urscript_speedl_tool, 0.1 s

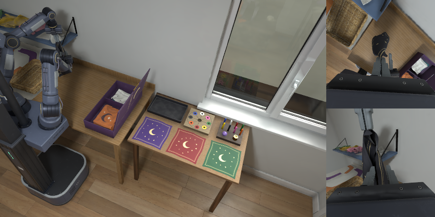R -710 1161 1595, -34 4 94, 94 0 34, 30. L -737 1052 1608, -3 99 10, 98 1 19, 2. Base. Camera 1564, 5 74 67, 100 -7 0

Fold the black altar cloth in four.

speedl(in_tool([-0.003, -0.018, 0.043, 0.00, 0.00, 0.00]), a=5) # right
rq_move(185) # right
speedl(in_tool([0.000, 0.000, 0.000, 0.00, 0.00, 0.00]), a=5) # left
rq_move(255) # left
set_base([0.000, 0.000, 0.00])
